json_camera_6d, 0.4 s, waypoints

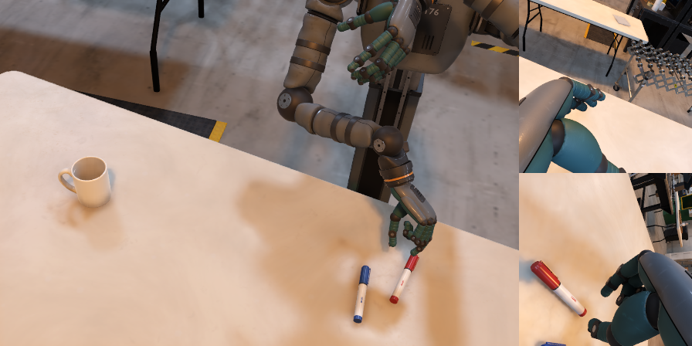R 299 149 1285, -27 90 34, 87 38 -30, 18, tips 15 24 125, 15 70 125, 6 44 75, -10 40 66, -21 39 60. L 155 -217 1073, -85 39 35, -8 -76 65, 96, tips 15 12 123, 21 -106 124, 4 -106 125, -13 -107 122, -28 -104 102. Camera 1120, 4 -69 -72
{"right": {"position": [0.299, 0.149, 1.285], "rotation": [0.402, -0.217, 0.890, 0.874, 0.379, -0.303], "gripper": 0.018, "thumb": [0.015, 0.024, 0.125], "index": [0.015, 0.070, 0.125], "middle": [0.006, 0.044, 0.075], "ring": [-0.010, 0.040, 0.066], "little": [-0.021, 0.039, 0.060]}, "left": {"position": [0.155, -0.217, 1.073], "rotation": [-0.519, -0.524, -0.675, -0.083, -0.755, 0.650], "gripper": 0.096, "thumb": [0.015, 0.012, 0.123], "index": [0.021, -0.106, 0.124], "middle": [0.004, -0.106, 0.125], "ring": [-0.013, -0.107, 0.122], "little": [-0.028, -0.104, 0.102]}}

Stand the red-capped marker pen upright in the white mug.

{"right": {"position": [0.300, 0.152, 1.288], "rotation": [0.400, -0.215, 0.891, 0.876, 0.375, -0.303], "gripper": 0.018, "thumb": [0.015, 0.024, 0.125], "index": [0.014, 0.070, 0.125], "middle": [0.006, 0.044, 0.075], "ring": [-0.010, 0.040, 0.066], "little": [-0.021, 0.039, 0.059]}, "left": {"position": [0.155, -0.217, 1.073], "rotation": [-0.519, -0.525, -0.675, -0.082, -0.755, 0.651], "gripper": 0.096, "thumb": [0.015, 0.012, 0.123], "index": [0.021, -0.106, 0.124], "middle": [0.004, -0.106, 0.125], "ring": [-0.013, -0.107, 0.122], "little": [-0.028, -0.104, 0.102]}}
